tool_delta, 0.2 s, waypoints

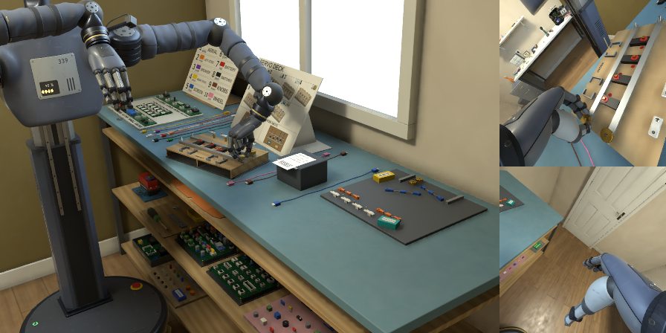R -340 376 1323, 0 100 0, 53 0 -85, 96, tips 15 -12 123, 21 106 124, 4 106 125, -13 107 122, -28 104 102. L -59 681 1676, 0 100 0, 96 0 27, 12, tips 16 -32 124, 24 -60 125, 6 -59 125, -10 -41 57, -22 -41 51. Base. Camera 1544, -2 40 92, 100 5 0

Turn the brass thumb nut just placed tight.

R500500500t500500500 L501500500500501602489t498484494i498509497m500509496r500500500l500500500 B500500500
